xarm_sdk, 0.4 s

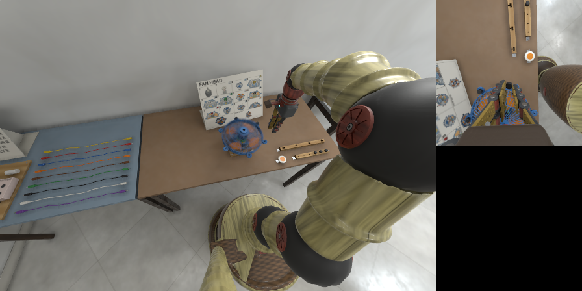R 448 -165 213, 0 -1 -100, -100 -1 0, 15. Base. Camera 42 180 792, 51 -8 -86, -15 -99 0
arm.set_servo_cartesian([448.4, -164.5, 213.2, -179.8, -0.6, -89.4])
arm.set_gripper_position(94)
base.move(0.0, 0.0, 0.0)

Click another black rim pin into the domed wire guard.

arm.set_servo_cartesian([491.3, -42.9, 239.2, -179.6, 0.4, -90.5])
arm.set_gripper_position(0)
